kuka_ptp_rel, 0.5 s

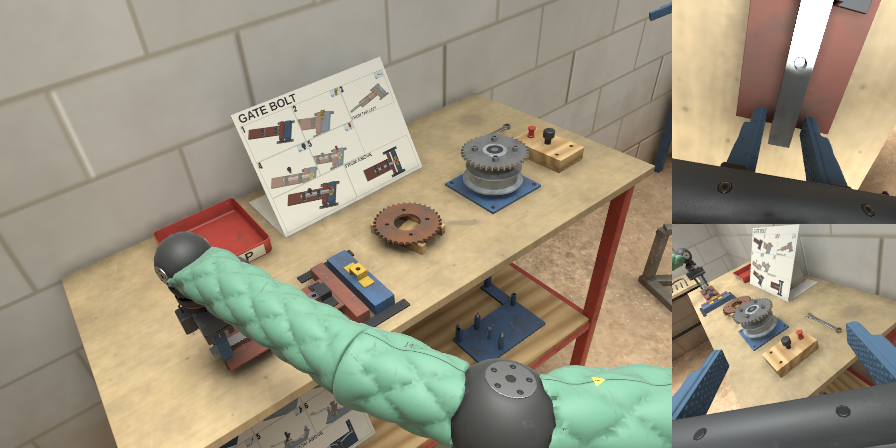R joints 22 50 39 122 -82 89 -6, 565 -548 292, 74 62 -27, 62 -78 -7, 110. L joints 101 40 -106 45 -77 90 -107, 1010 558 47, 0 -2 -100, -93 36 -1, 33. Torso joints 482. Base. Camera 423 875 767, 52 -59 -62, -81 -58 -12

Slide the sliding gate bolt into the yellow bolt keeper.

R: PTP_REL {A1 0.00, A2 0.01, A3 0.07, A4 0.06, A5 0.04, A6 0.03, A7 0.04}
L: PTP_REL {A1 -1.69, A2 -3.46, A3 0.58, A4 -11.44, A5 0.15, A6 1.18, A7 -7.68}
